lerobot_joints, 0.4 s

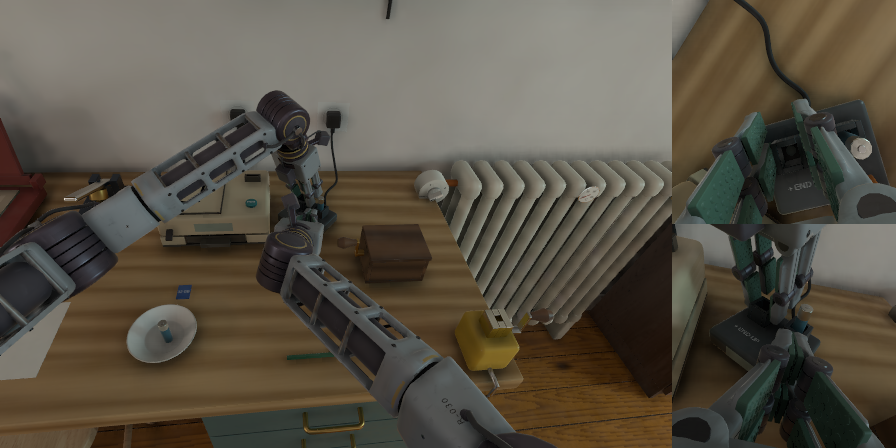R joints 79 -15 -98 60 -161 47 79, 674 342 65, 78 44 -44, 49 -87 0, 0. L joints 55 41 -35 73 -132 89 17, 749 416 63, 35 3 -94, 7 -100 0, 26. Torso joints 220. Camera 219 -31 603, 61 41 -67, 61 -78 8
{"right_j1.pos": 78.5, "right_j2.pos": -14.7, "right_j3.pos": -98.3, "right_j4.pos": 60.2, "right_j5.pos": -161.0, "right_j6.pos": 46.9, "right_j7.pos": 79.2, "right_grip.pos": 0, "left_j1.pos": 54.9, "left_j2.pos": 40.7, "left_j3.pos": -34.8, "left_j4.pos": 73.2, "left_j5.pos": -131.9, "left_j6.pos": 88.6, "left_j7.pos": 16.8, "left_grip.pos": 24, "t1.pos": 220.0}

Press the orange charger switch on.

{"right_j1.pos": 78.5, "right_j2.pos": -15.2, "right_j3.pos": -98.1, "right_j4.pos": 58.7, "right_j5.pos": -160.7, "right_j6.pos": 46.0, "right_j7.pos": 78.5, "right_grip.pos": 0, "left_j1.pos": 54.9, "left_j2.pos": 40.7, "left_j3.pos": -34.8, "left_j4.pos": 73.1, "left_j5.pos": -131.7, "left_j6.pos": 88.6, "left_j7.pos": 16.6, "left_grip.pos": 14, "t1.pos": 220.0}
